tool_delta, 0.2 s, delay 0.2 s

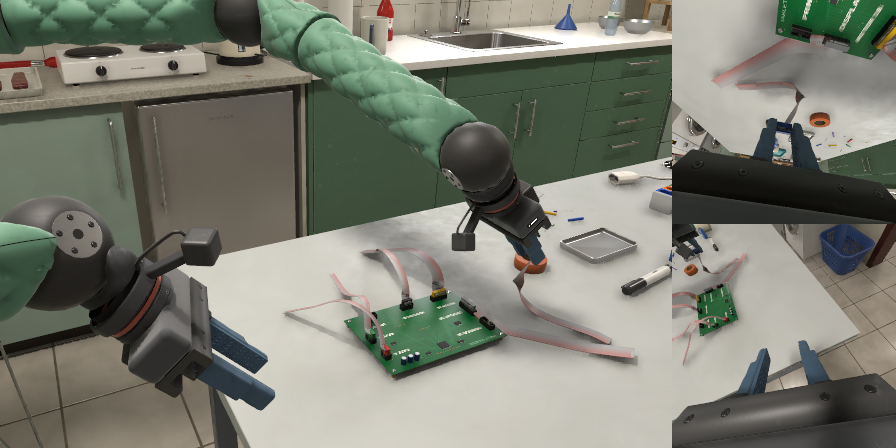R -71 367 434, 69 71 16, 23 0 -97, 41. L 291 417 777, 53 80 28, -46 0 89, 21. Camera 536, 0 43 90, 100 -1 0

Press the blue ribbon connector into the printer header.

R500500500 L591493516500501500479
